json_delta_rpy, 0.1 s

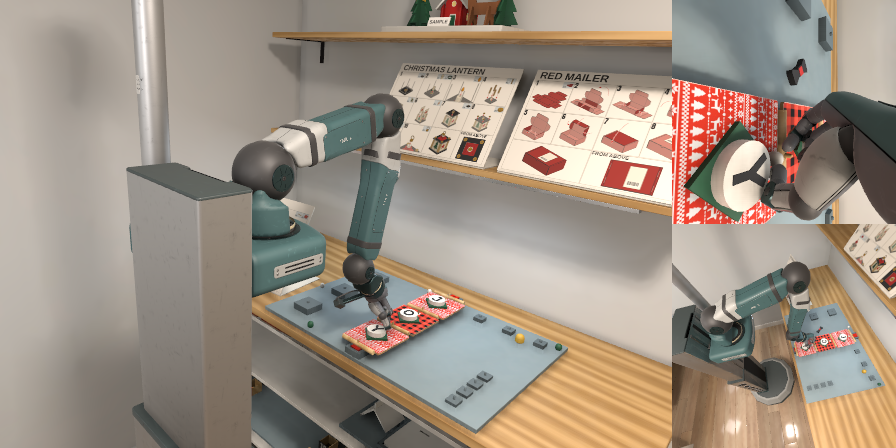R 479 -3 926, 25 -44 -86, 78 62 -9, 9, tips 17 29 107, 18 64 108, 7 43 68. Base. Camera -484 -718 1582, 68 66 -30, 71 -70 5

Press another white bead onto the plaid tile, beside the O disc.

{"arm": {"position": {"x": 0.0, "y": 0.1, "z": 6.1}, "grip": 0.21, "thumb": {"thumb_x": -1.3, "thumb_y": -8.7, "thumb_z": 2.0}, "index": {"index_x": -0.8, "index_y": 8.5, "index_z": 1.6}, "middle": {"middle_x": -0.5, "middle_y": -0.3, "middle_z": 1.8}}}
